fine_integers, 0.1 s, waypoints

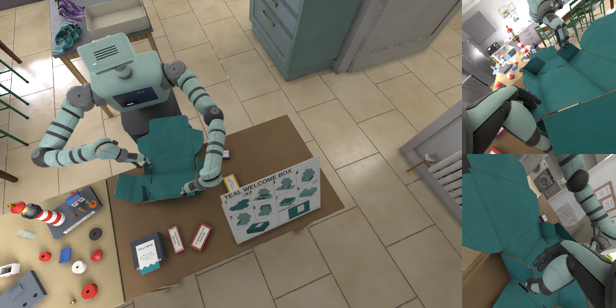R 460 -48 867, 19 0 -98, 17 99 3, 24, tips 13 20 105, 17 57 105, 3 57 105. L 646 151 875, -16 1 -99, -5 100 2, 66, tips 13 0 105, 18 -78 106, 4 -79 105. Base. Camera 1029 250 1878, -44 10 -89, 29 96 -4
46023,-4807,86681,2495,29384,272,2389,1271,2025,10453,1727,5666,10534,326,5682,10522,64590,15061,87545,778,-29843,-202,6587,1293,-3,10458,1787,-7848,10556,366,-7852,10529,0,0,0

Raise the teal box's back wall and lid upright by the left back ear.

46050,-4778,85530,2468,29508,256,1850,1268,2323,10452,1728,5324,10534,326,5342,10521,64618,15061,87532,859,-29832,-183,6676,1266,98,10489,1759,-7738,10547,363,-7944,10551,3,-1,-9
